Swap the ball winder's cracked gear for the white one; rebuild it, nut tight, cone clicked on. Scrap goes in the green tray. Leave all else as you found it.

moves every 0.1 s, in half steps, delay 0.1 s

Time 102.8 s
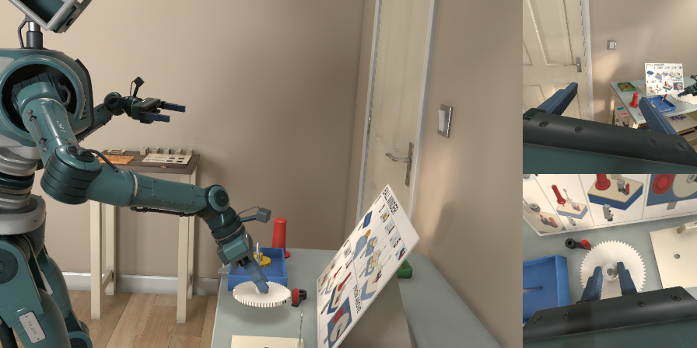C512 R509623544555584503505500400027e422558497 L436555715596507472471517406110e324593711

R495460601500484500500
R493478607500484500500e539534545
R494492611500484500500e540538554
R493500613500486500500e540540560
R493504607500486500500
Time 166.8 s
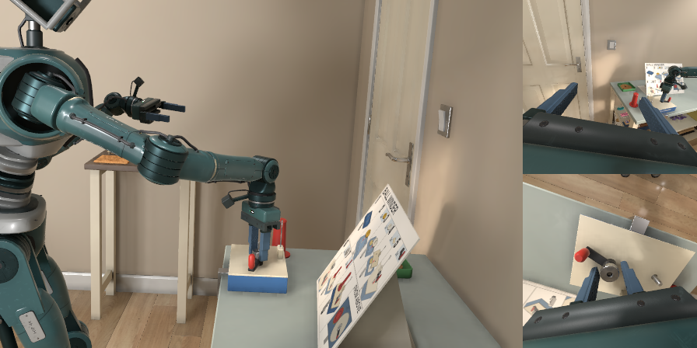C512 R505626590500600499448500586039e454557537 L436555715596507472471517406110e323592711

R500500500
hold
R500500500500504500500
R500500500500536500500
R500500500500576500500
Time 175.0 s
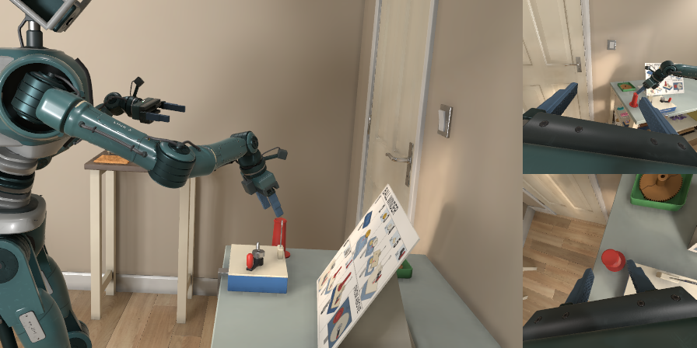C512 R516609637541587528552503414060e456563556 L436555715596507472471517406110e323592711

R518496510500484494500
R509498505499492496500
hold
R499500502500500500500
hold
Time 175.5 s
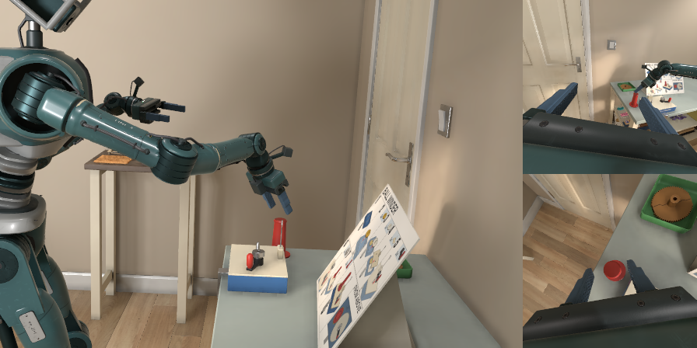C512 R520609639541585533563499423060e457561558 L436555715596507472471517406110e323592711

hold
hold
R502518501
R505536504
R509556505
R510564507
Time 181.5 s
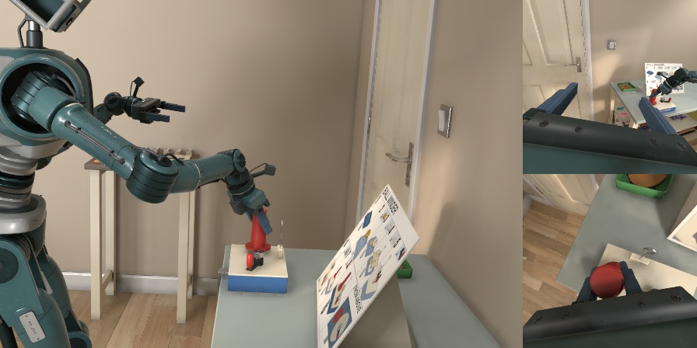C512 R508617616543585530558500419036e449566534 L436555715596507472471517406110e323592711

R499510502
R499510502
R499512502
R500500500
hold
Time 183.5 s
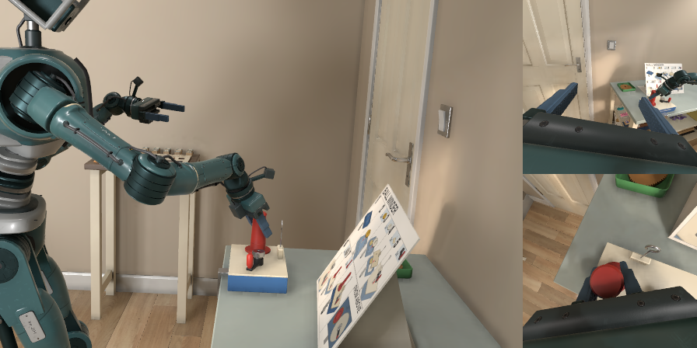C512 R508619616544585530558499418036e449567534 L435555715596507472471517406110e323592711

R501502502499500502500
R501502502
hold
hold
hold
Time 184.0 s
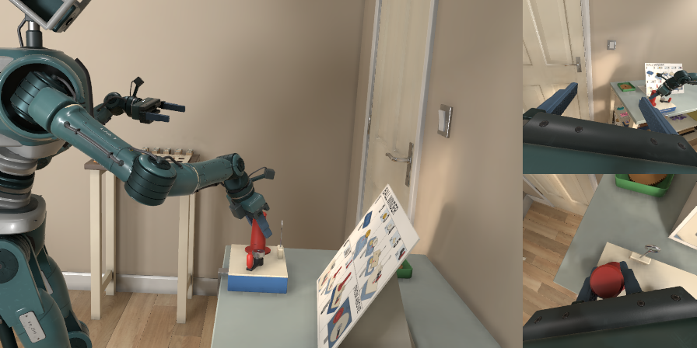C512 R508619616543585530558499418036e449567534 L436555715596507472471517406110e323592711

R500500500500500500500
hold
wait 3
R502500501500500500524
hold
hold
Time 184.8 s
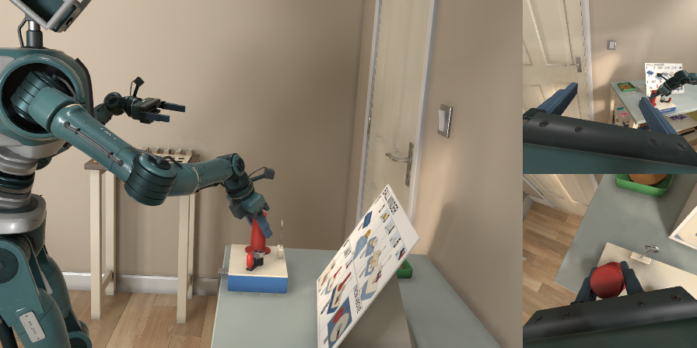C512 R508619616543585530558499418043e449567534 L436555715596507472471517406110e323592711

hold
hold
hold
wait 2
R496488499499500502500
R492472498
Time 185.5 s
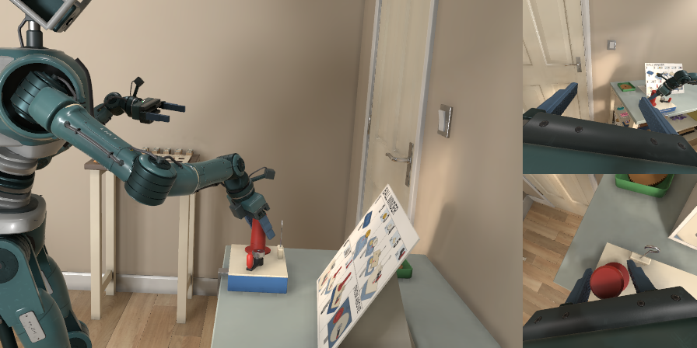C512 R508619616543585530558499418060e449567534 L436555715596507472471517406110e323592711

R491454495
R488442492
R488436492
R486434490500500500520
R483436489
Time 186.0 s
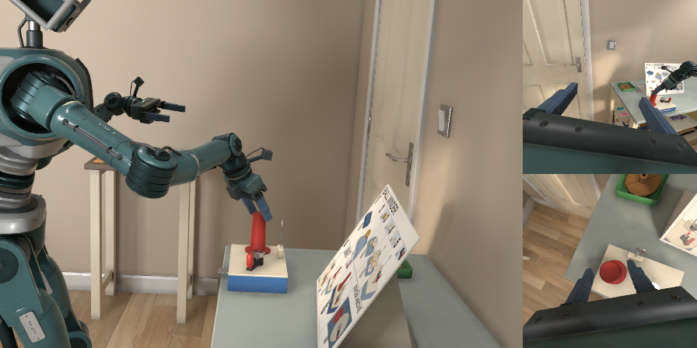C512 R506605615543585530558500418061e450562531 L436555715596507472471517406110e323592711

R479436485
R470436481
R464438475
R469450478
R479468485
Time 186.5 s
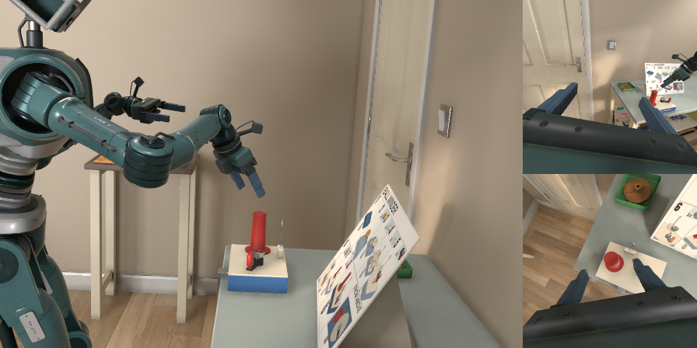C512 R498588610543585530558500418080e449556525 L436555715596507472471517406110e324592711

R490484493
hold
hold
hold
hold
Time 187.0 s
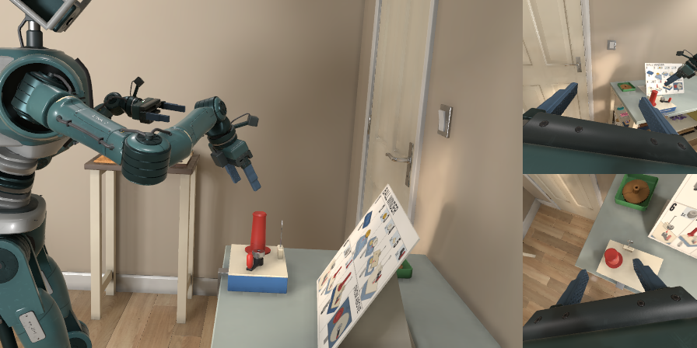C512 R496585608543585530558500418080e449554523 L436555715596507472471517406110e323592711

hold
hold
hold
hold
hold
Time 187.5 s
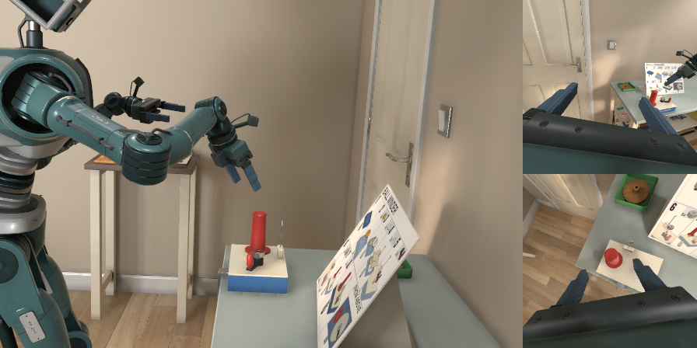C512 R496585608543585530558500418080e449554523 L436555715596507472471517406110e323592711

done
